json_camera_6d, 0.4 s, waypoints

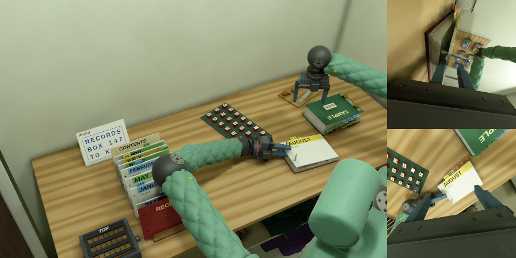R 474 -121 1740, 0 72 70, 100 6 -7, 102. L 401 93 1816, 99 8 7, 11 -74 -66, 29. Base. Camera 1388, -1 -72 -70
{"right": {"position": [0.474, -0.121, 1.740], "rotation": [0.090, -0.694, 0.714, 0.996, 0.062, -0.066], "gripper": 0.102}, "left": {"position": [0.401, 0.093, 1.816], "rotation": [0.002, -0.664, 0.748, 0.110, -0.743, -0.660], "gripper": 0.029}, "base": [0.000, 0.000, 0.000]}

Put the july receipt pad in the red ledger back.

{"right": {"position": [0.473, -0.121, 1.740], "rotation": [0.090, -0.694, 0.714, 0.996, 0.062, -0.066], "gripper": 0.102}, "left": {"position": [0.268, 0.064, 1.737], "rotation": [0.006, -0.785, 0.619, 0.167, -0.610, -0.775], "gripper": 0.015}, "base": [0.000, 0.000, 0.000]}
